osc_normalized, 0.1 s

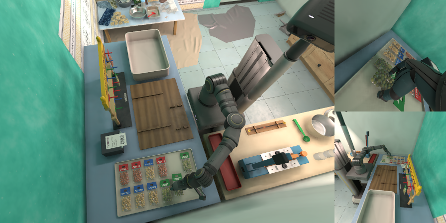R 400 487 47, -2 8 -100, 99 -12 -3, 32, tips 13 7 104, 13 66 106, 5 36 58. Base. Camera 489 485 1001, -13 -42 -90, -97 23 3

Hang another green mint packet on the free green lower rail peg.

[0.041, -0.086, 0.025, 0.087, 0.070, -0.132, 0.58, 0.000, 0.000, 0.000, 0.000, 0.000, 0.000, 0.000, 0.000, 0.000, 0.000, 0.000, 0.000]
